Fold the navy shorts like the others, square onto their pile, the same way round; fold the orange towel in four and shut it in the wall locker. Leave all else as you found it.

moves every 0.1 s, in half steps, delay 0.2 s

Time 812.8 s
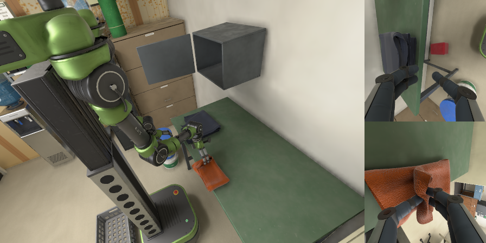C539 R498720411525572436526431433003t500488643i512506647m488509648e444635369 L437717470565572526433570474027t500522646i512479647m488479646e340620447

R492514521483500493500
R492516521483500493500
R490514520483500493500
R493514517486500495500
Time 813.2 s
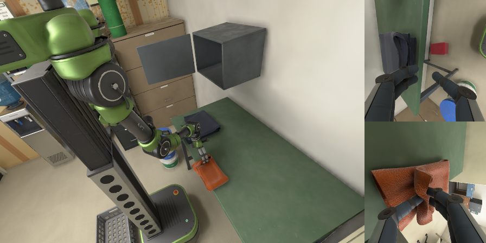C539 R497722415528564428523423440003t500488642i512506647m488509648e448632379 L437717470565572526433570473027t500522646i512479647m488479646e340620447

R492510514489500495500
hold
hold
Rm500476487
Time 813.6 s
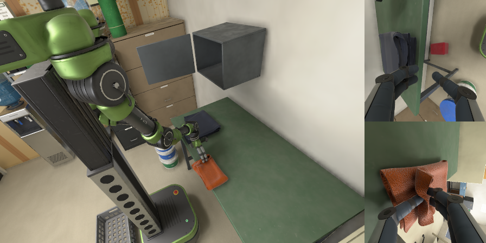C539 R496724418530558424521418446003t500489642i512507647m488510648e450629387 L437718471565572526433570473027t500522646i512479647m488479646e340620447

R498500499500500500500
hold
hold
hold
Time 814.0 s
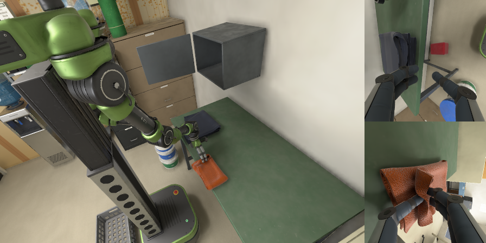C539 R496724418530557424520418446003t500489642i512507647m488510648e450629387 L437717470565572526433570473027t500522646i512479647m488479646e340620447

R500498500t500517492i500482490m500479489
R500496500t500506498i500496495m500493494
R500494500t500492503i500511499m500508498
R498492499t500487503i500515499m500513498
R498492499t500486503i500515500m500513499
R498492499t500492501i500509500m500509500
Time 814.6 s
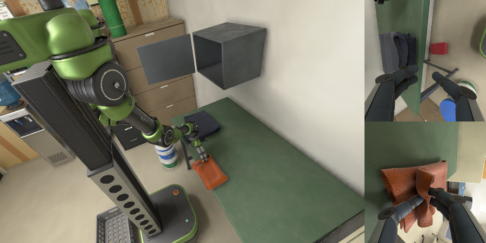C539 R496724418530557424521418446007t500487643i512510646m488512647e450629388 L437717471565572526433570473027t500522646i512479647m488479646e340620447

R499494502502500501500t500498500m500503500
R496498505503500502500i500500501
R495498511508500503500t500501500
R491498516512500504500
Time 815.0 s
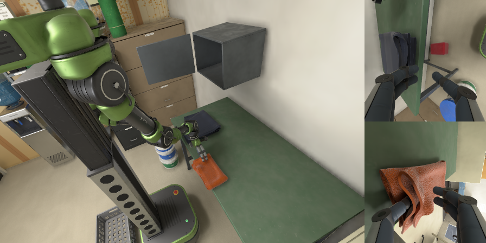C539 R496723418530557424521418446032t500475645i512524646m488524646e450629387 L437717471565572526433570473027t500522646i512479647m488479646e340620447

R491496519514500505500
R491496519515500506500
R491494519517500507500
R491494519520500507500
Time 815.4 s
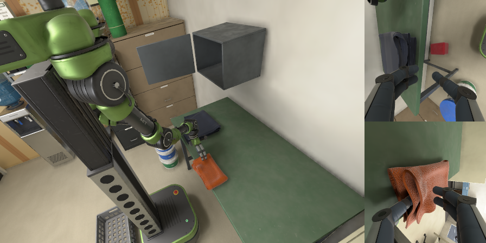C539 R494723421528563428523422441031t500476645i512523647m488524646e449630384 L437718471565572526433570473027t500522646i512479647m488479646e340620447

R491492516521500508500
R492490514521500508500
R492482511522498507500
R490474510524496508500
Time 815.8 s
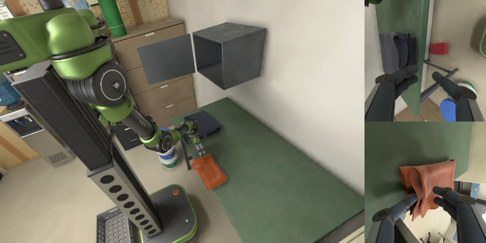C539 R493722425525572435526431433031t500476645i512523647m488524646e447632379 L437718471565572526433570473027t500522646i512479647m488479646e340620447

R487466508527496507500
R485458507529494508500
R484452505530494507500
R485448504528492506500
